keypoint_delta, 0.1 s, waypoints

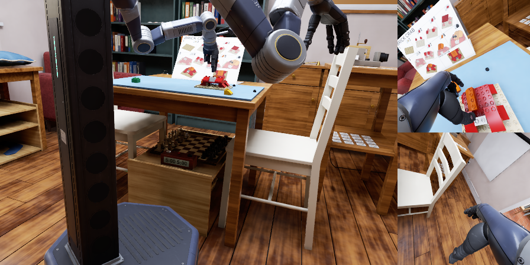R 359 -18 844, 0 100 0, 91 0 42, 96, tips 15 -12 123, 21 106 124, 4 106 125, -13 107 122, -28 104 102. L 82 95 1380, 6 100 -5, -17 -4 -99, 47, tips 15 -4 124, 15 -89 125, 6 -43 73, -10 -42 63, -21 -39 58. Base. Camera 912, 2 30 96, 100 -5 0

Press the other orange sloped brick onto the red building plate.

R500500501501500499500501500 L500500500499499496500500505t500504500i500496500m500500501r500499501l500500501 B500500500
